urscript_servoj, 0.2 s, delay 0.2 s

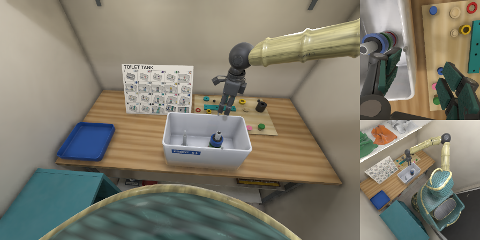R joints 125 29 54 113 114 65 -10, 661 -56 232, 0 0 -100, 98 -20 0, 69. Torso joints 678. Base. Camera 125 20 704, 63 17 -75, 26 -97 0
servoj([2.1797, 0.5143, 0.9407, 1.9643, 1.9841, 1.1309, -0.1828])
rq_move(98)
set_torso([0.678])
set_base([0.000, 0.000, 0.0000])

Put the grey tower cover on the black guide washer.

servoj([2.0963, 0.4999, 0.9766, 1.8209, 1.9609, 1.1818, -0.5748])
set_base([0.000, 0.000, 0.0005])
